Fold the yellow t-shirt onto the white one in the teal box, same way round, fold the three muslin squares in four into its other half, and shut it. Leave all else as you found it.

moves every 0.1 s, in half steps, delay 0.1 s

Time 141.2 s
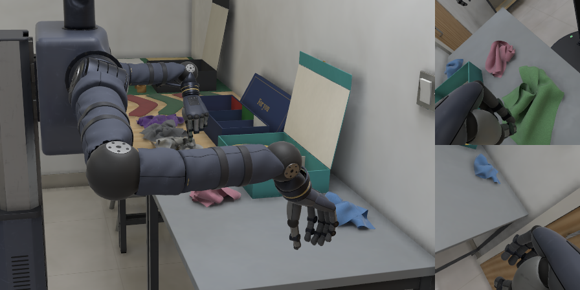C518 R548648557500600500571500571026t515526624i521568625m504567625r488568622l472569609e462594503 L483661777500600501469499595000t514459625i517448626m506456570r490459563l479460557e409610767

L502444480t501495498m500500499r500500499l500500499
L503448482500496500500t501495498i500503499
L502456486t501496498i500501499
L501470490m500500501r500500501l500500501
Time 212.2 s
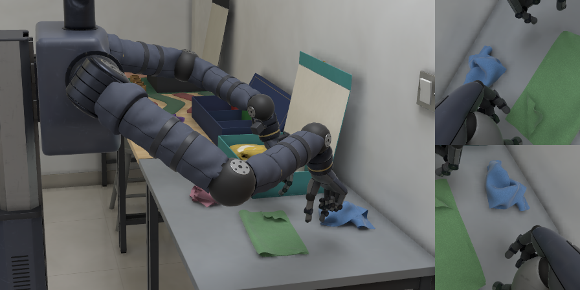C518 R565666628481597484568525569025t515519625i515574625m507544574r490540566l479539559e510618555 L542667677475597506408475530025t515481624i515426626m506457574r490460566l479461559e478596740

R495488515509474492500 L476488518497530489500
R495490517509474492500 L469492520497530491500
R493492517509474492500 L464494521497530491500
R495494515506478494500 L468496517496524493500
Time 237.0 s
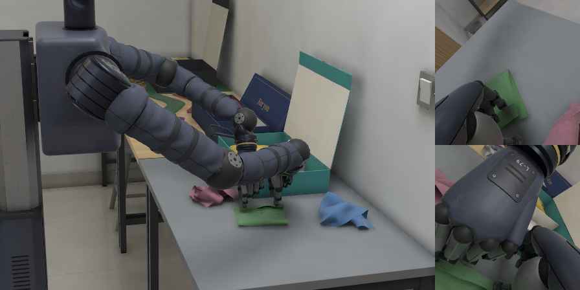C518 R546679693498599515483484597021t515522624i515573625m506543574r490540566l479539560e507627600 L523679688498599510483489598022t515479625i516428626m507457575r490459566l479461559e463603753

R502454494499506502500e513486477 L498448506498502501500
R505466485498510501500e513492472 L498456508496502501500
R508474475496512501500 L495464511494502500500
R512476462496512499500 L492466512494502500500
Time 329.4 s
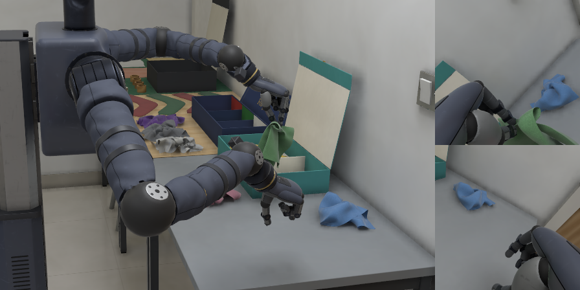C518 R541657603499596527594492534029t515516625i515577626m506543574r490540566l479539559e474615514 L547627699518598500402518501000t513462625i518450625m506455563r490457556l478458551e460583760

hold
hold
hold
hold
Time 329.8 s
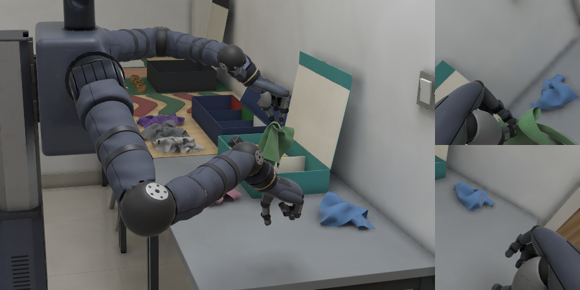C518 R541657603499596527594492534029t515516625i515577626m506543574r490540566l479539559e474615514 L547627699518598500402518501000t513462625i518450625m506455563r490457556l478458551e460583760

hold
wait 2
L500498515499498502500
L503500530499496502500
L504500547501494504500
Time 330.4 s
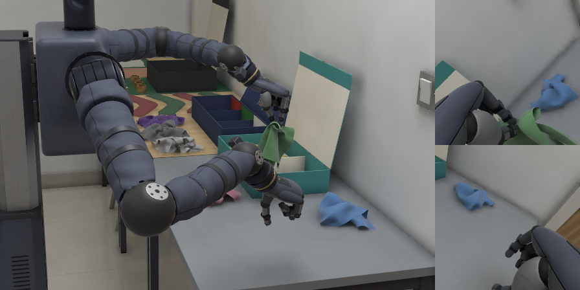C518 R541658603499596527594492534029t515516625i515577626m506543574r490540566l479539559e474615514 L547627700517599500401517500000t513462625i518450625m506455563r490457556l478458551e458583760

L505502558500492506500
L507500561500492506500
L505502560500492506500e479488513
L505502558501492504500
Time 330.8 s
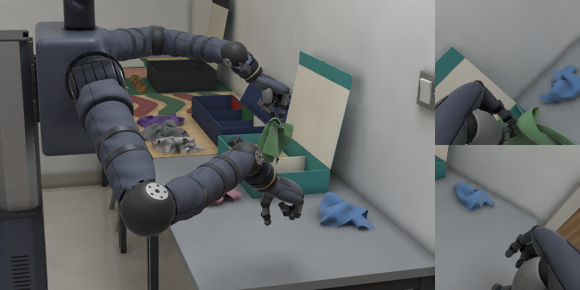C518 R541657603499596527594492534029t515516625i515577626m506543574r490540566l479539559e474615514 L548628712513599501401513494000t513462625i518450625m506455563r490457556l478458551e454582763

L503502557501492504500
L503504553498492506500
L505508554498492508500
L503518557500492508500
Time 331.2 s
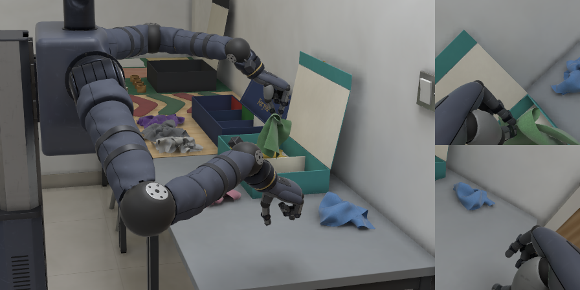C518 R541657603499596527594492534029t515516625i515577626m506543574r490540566l479539559e474615514 L549628724509600501401509488000t513462625i518450625m506455563r490457556l478458551e451582765

L503530557500492508500
L502540549500492508500
L502546540500492508500
L503548524500496506500
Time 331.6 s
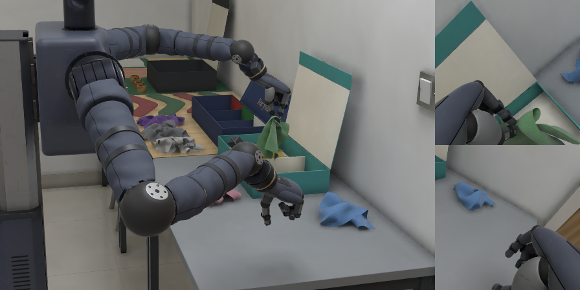C518 R541657603499596527594492534029t515516625i515577626m506543574r490540566l479539559e474615514 L549635735502600500402502483000t513462625i518450625m506455563r490457556l478458551e450584765

L505550510499498504500e506512495
L504554501e506514495
L504560501e508520494
L504564501
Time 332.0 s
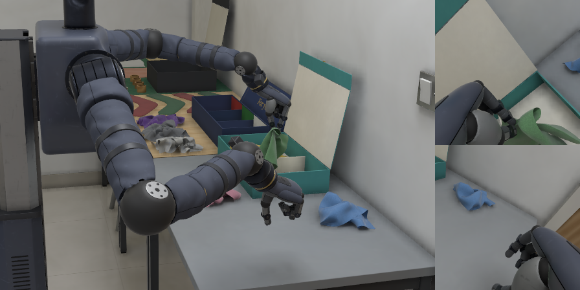C518 R541658603499596527594492534029t515516625i515577626m506543574r490540566l479539559e474615515 L550647738500600500402500481000t513462625i518450625m506455563r490457556l478458551e452588764

L506560502
L510558503501500504500
L517554505500500506500
R500500500 L518544503498500506500
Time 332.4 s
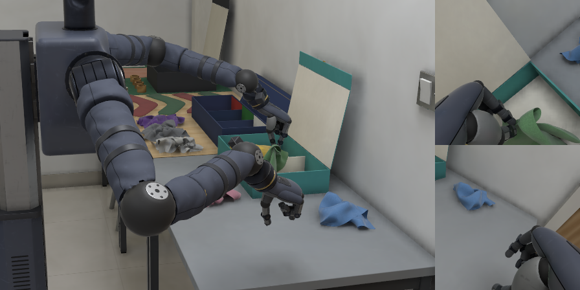C518 R541657603499596527594492534029t515516625i515577626m506543574r490540566l479539559e474615514 L552660739497600500402497481000t513462625i518450625m506455563r490457556l478458551e456593761

L516530503499500504500
L508514502
L501504502
hold
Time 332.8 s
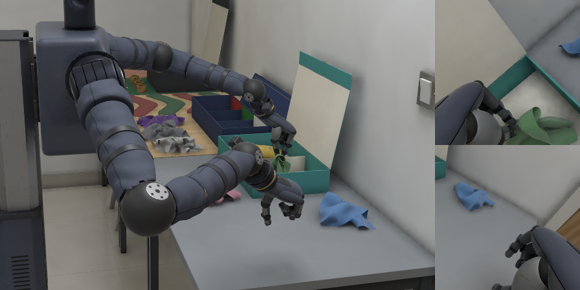C518 R541658603499596527594492534029t515516625i515577626m506543574r490540566l479539559e474615515 L554665739495600499402495481000t513462625i518450625m506455563r490457556l478458551e458595759

hold
hold
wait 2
L500500500
L504504501
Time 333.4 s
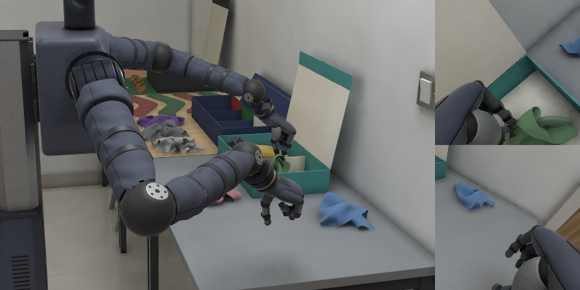C518 R541657603499596527594492534029t515516625i515577626m506543574r490540566l479539559e474615515 L554665739495600499402495481000t513462625i518450625m506455563r490457556l478458551e458595759

L510510503499500502500
L515516505
L519522506
L519526506499500502500
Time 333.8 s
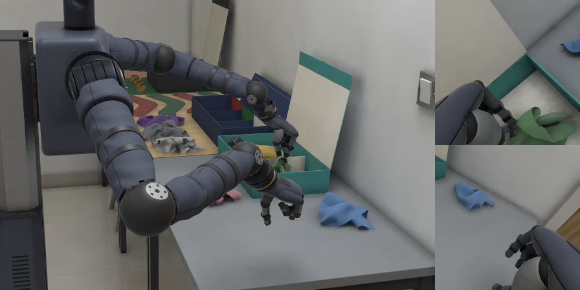C518 R541657603499596527594492534029t515516625i515577626m506543574r490540566l479539559e474615515 L557668740494600499402494481000t513462625i518450625m506455563r490457556l478458551e461597756

L517526507
L519524508
L519524508
L517524505499500502500
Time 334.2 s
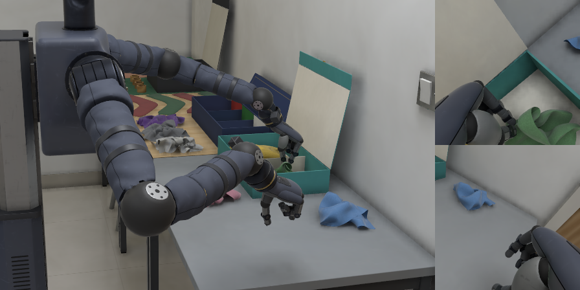C518 R541657603499596527594492534029t515516625i515577626m506543574r490540566l479539559e474615515 L561674741493600499402493482000t513462625i518450625m506455563r490457556l478458551e465600752

L517526507e523508478
L519526508
L517524507
L513520506499500502500
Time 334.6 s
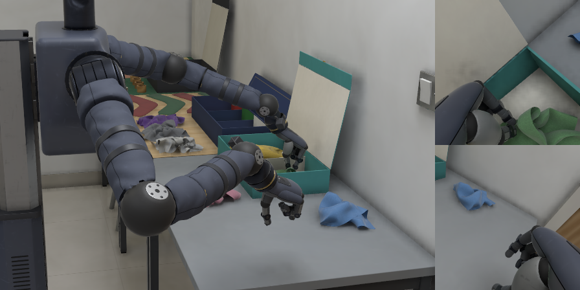C518 R541657603499596527594492534029t515516625i515577626m506543574r490540566l479539559e474615515 L565679743492600498402492482000t513462625i518450625m506455563r490457556l478458551e470602748

L509514505
L506508502
hold
hold
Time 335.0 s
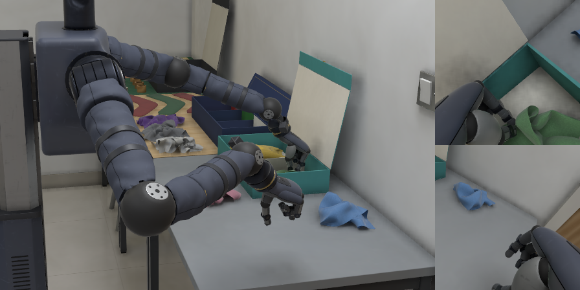C518 R541657603499596527594492534029t515516625i515577626m506543574r490540566l479539559e474615515 L566681743491600498402491482000t513462625i518450625m506455563r490457556l478458551e471604745

hold
Lt503485495i501513495m500500501r500500501l500500501
L498498499t503496498i499501499m500501505r500500503l500500503
L498496499t503509499i498486500m500502508r500502508l501502506
L498496501t503513499i498478501m500500506r500502505
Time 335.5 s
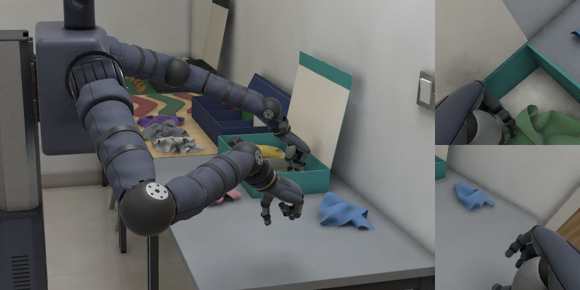C518 R541657603499596527594492534029t515516625i515577626m506543574r490540566l479539559e474615515 L566681743491600498402491482000t514464624i516448626m506456568r490458559l478459554e471603746

L498496501t501513500i498480499m500500506r500501503
L498496499t500507500i499491499m500500502r500500502l500500502
L498496499m500500502
L498496499i500501500m500500502r500500502l500500502
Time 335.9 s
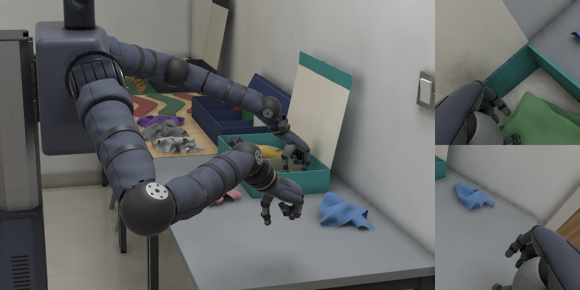C518 R541657603499596527594492534029t515516625i515577626m506543574r490540566l479539559e474615515 L566680743491600498402491482018t515476624i515430625m507456573r490459564l478460558e471603746

Lr500500502
Lt500498500r500501502l501501501
Lt501493499i501505499m500500499r500501500l501501500
Lt500501500i500499500m499500500r500500501l501501501
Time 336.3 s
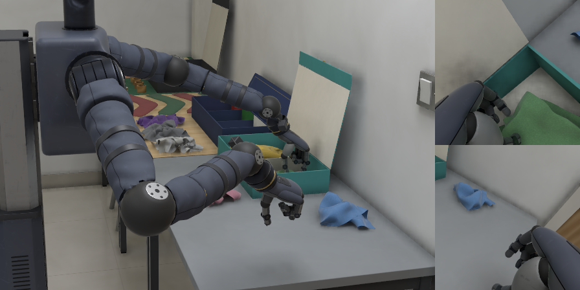C518 R541657603499596527594492534029t515516625i515577626m506543574r490540566l479539559e474615515 L566680743491600498402491482015t515474624i515431625m507457574r490460566l479461559e470603746

Lt500497500i500504500m500500499r500500499l500500499
L498498499t500495499i500506499m500500498
L498486499t500497499i500503499m500500499
L498470501501498498500t500505500i500495500m500500501r500500501l500500501
